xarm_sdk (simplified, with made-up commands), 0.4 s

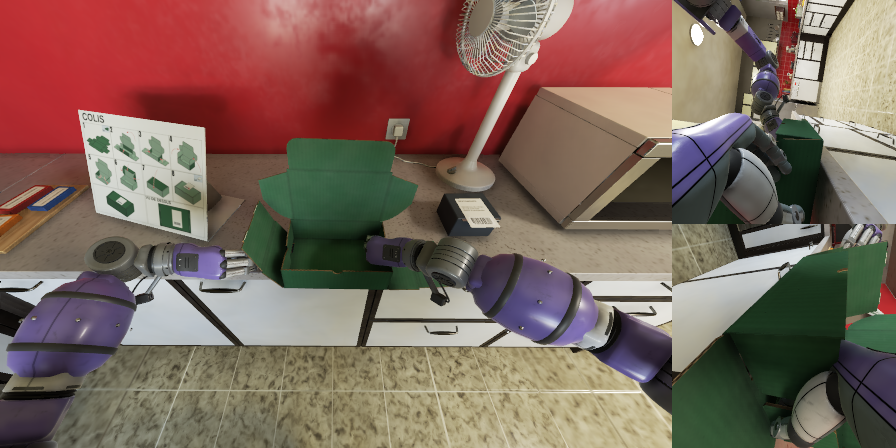R 497 -112 908, 73 -7 -68, 7 100 -2, 0, tips 13 33 125, 20 45 124, 4 47 123, -12 47 121. L 428 204 955, 59 -54 -60, 42 84 -35, 35, tips 15 -22 124, 21 -72 126, 4 -72 125, -13 -73 122. Base. Head 0 46. Camera 131 1 1386, 69 0 -72, 0 -100 0
right.set_servo_cartesian([497.3, -112.0, 907.9, -178.6, 47.3, 176.8])
right.set_gripper_position(0)
right.move_thumb(12.7, 32.7, 124.9)
right.move_index(19.6, 45.0, 123.7)
right.move_middle(4.1, 47.5, 123.2)
right.move_ring(-12.5, 47.0, 121.0)
left.set_servo_cartesian([427.6, 203.7, 954.6, -149.6, 45.9, 176.3])
left.set_gripper_position(310)
left.move_thumb(15.1, -21.8, 124.2)
left.move_index(20.7, -72.1, 125.7)
left.move_middle(4.3, -71.6, 125.1)
left.move_ring(-12.6, -72.6, 121.9)
base.move(0.0, 0.0, 0.0)
head.move(0.0, 46.1)

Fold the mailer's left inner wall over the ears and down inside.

right.set_servo_cartesian([497.1, -115.5, 894.1, -177.9, 47.1, 177.1])
right.move_thumb(16.4, 52.2, 118.7)
right.move_index(20.2, 39.3, 121.5)
right.move_middle(4.5, 46.9, 123.0)
right.move_ring(-11.9, 45.9, 120.3)
left.set_servo_cartesian([426.9, 210.9, 950.2, -150.4, 46.3, 174.7])
left.set_gripper_position(312)
left.move_thumb(14.9, -21.6, 124.2)
left.move_middle(3.3, -72.6, 125.1)
left.move_ring(-12.6, -72.5, 122.0)
